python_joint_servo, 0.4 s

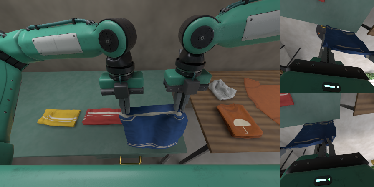R joints 129 38 -109 131 132 -79 78, 333 -127 1197, -26 -2 -97, 6 -100 0, 9. L joints 97 26 -75 126 120 -96 108, 322 47 1195, -26 -1 -97, 5 -100 0, 2. Torso joints 717. Base. Head 0 50. Camera 129 0 1504, 64 0 -77, 0 -100 0
right.servo_j([2.243, 0.667, -1.897, 2.279, 2.306, -1.386, 1.356])
right.gripper.move(0.009)
left.servo_j([1.686, 0.452, -1.316, 2.207, 2.094, -1.678, 1.877])
left.gripper.move(0.002)
torso.move(0.717)
base.move(0.000, 0.000, 0.000)
head.move(-0.001, 0.873)

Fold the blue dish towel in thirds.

right.servo_j([2.258, 0.686, -1.893, 2.371, 2.300, -1.333, 1.454])
right.gripper.move(0.005)
left.servo_j([1.682, 0.425, -1.321, 2.259, 2.087, -1.653, 1.906])
left.gripper.move(0.000)
head.move(-0.001, 0.875)
